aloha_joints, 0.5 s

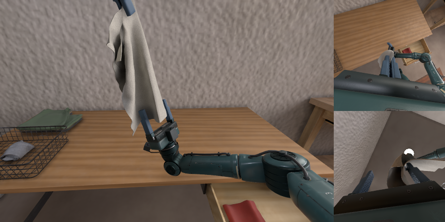R joints 73 18 -101 75 82 87 -11, 544 -10 1137, 26 30 92, -76 65 0, 92. L joints 142 13 -94 53 -56 94 10, 487 38 1390, 40 -33 -86, -62 -78 1, 3. Torso joints 370. Base. Head -6 26. Camera 121 -9 1329, 90 -9 -43, -10 -100 0
[2.475, 0.230, -1.635, 0.916, -0.981, 1.648, 0.180, 0.03, 1.270, 0.321, -1.765, 1.317, 1.435, 1.513, -0.187, 0.84, 0.370, 0.000, 0.000, 0.000, -0.099, 0.449]

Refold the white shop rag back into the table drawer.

[2.475, 0.230, -1.635, 0.917, -0.982, 1.648, 0.179, 0.01, 1.237, 0.354, -1.736, 1.419, 1.477, 1.521, -0.453, 0.81, 0.369, 0.000, 0.000, 0.000, -0.100, 0.450]
